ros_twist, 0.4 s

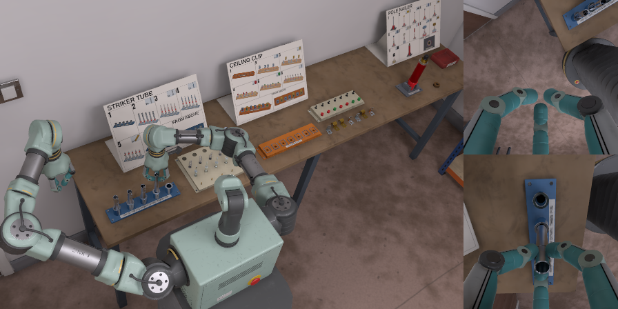R 521 -23 143, 0 1 -100, -85 52 1, 12, tips 0 -12 146, 13 8 146, -13 8 147. L 471 332 388, 0 0 -100, 0 -100 0, 9, tips 0 13 147, 11 -6 146, -11 -6 147. Base. Camera -476 455 1687, 48 -40 -78, -52 -85 11

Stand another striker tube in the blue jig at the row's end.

right_twist: {linear: {x: 0.001, y: 0.000, z: -0.046}, angular: {x: -0.01, y: -0.01, z: -0.02}}
right_gripper: {position: 0.000}
right_thumb: {thumb_x: 0.000, thumb_y: 0.000, thumb_z: 0.000}
right_index: {index_x: 0.000, index_y: 0.000, index_z: 0.000}
right_middle: {middle_x: 0.000, middle_y: 0.000, middle_z: 0.000}
left_twist: {linear: {x: 0.000, y: 0.000, z: 0.000}, angular: {x: 0.00, y: 0.00, z: 0.00}}
left_gripper: {position: 0.010}
left_thumb: {thumb_x: 0.000, thumb_y: 0.000, thumb_z: 0.000}
left_index: {index_x: 0.000, index_y: 0.000, index_z: 0.000}
left_middle: {middle_x: 0.000, middle_y: 0.000, middle_z: 0.000}
cmd_vel: {linear: {x: 0.000, y: 0.000}, angular: {z: 0.000}}
